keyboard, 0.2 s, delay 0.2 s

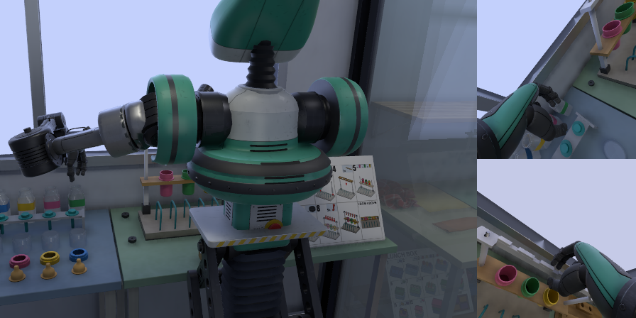R -145 439 1552, -3 99 15, -28 -15 95, 24, tips 15 27 124, 24 66 126, 7 66 125, -10 40 63, -21 39 59. L -492 537 1402, 1 100 -1, -11 0 -99, 44, tips 15 -17 124, 24 -76 125, 6 -76 125, -10 -40 67, -21 -39 60. Base. Camera 724, 2 31 95, 100 -6 0

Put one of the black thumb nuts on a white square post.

R> r5
